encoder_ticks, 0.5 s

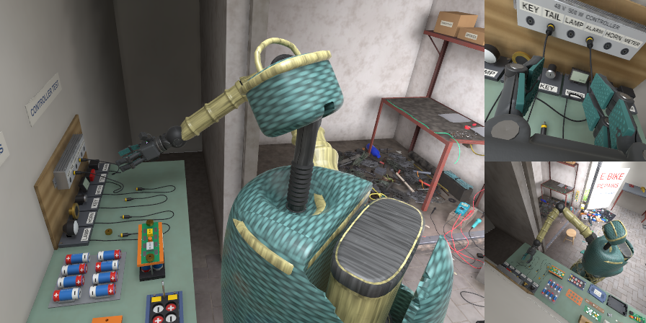R joints 128 38 32 107 105 -13 8, 864 -105 196, 61 68 -40, 74 -67 0, 65. Torso joints 593. Base. Camera -211 544 896, 52 -69 -50, -78 -62 4
3509,2475,2412,3265,3241,1905,2143,65,593,0,0,2048

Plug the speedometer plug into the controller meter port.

3448,2560,2382,3247,3116,1873,2177,65,593,0,0,2048
